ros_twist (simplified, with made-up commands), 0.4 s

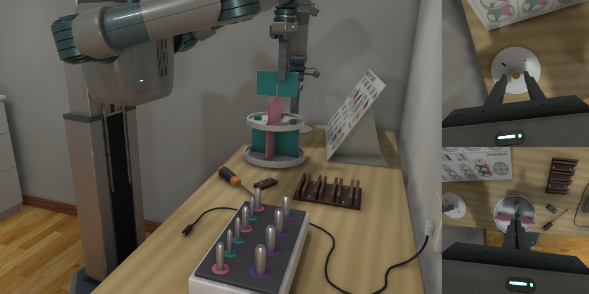R 486 204 284, 0 0 -100, 6 -100 0, 4. L 415 586 50, 0 0 -100, 14 -99 0, 48. Base. Camera 877 -943 456, -45 83 -32, 88 47 -1

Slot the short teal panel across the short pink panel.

right_twist: {linear: {x: 0.001, y: 0.000, z: -0.066}, angular: {x: 0.00, y: 0.00, z: 0.00}}
right_gripper: {position: 0.000}
left_twist: {linear: {x: 0.000, y: 0.000, z: 0.000}, angular: {x: 0.00, y: 0.00, z: 0.00}}
left_gripper: {position: 0.048}
cmd_vel: {linear: {x: 0.000, y: 0.000}, angular: {z: 0.000}}
